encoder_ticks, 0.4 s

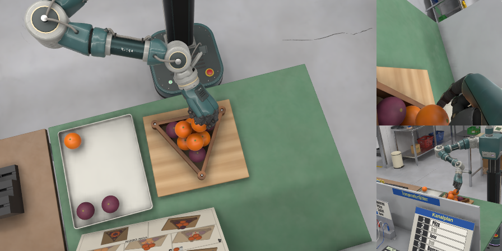R joints 81 48 -99 116 29 -56 44, 567 -89 131, 35 -23 -91, 77 63 14, 29, tips 15 16 124, 15 75 125, 7 45 63, -10 43 56, -22 42 51. Torso joints 766. Base. Camera 813 -193 1100, -24 6 -97, 25 97 0
2972,2596,923,3371,2377,1408,2547,29,15,16,124,15,75,125,7,45,63,-10,43,56,-22,42,51,766,0,0,2048

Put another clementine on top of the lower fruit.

2934,2580,920,3344,2334,1422,2563,14,16,28,123,16,64,123,7,45,62,-10,43,56,-21,41,51,766,0,0,2048
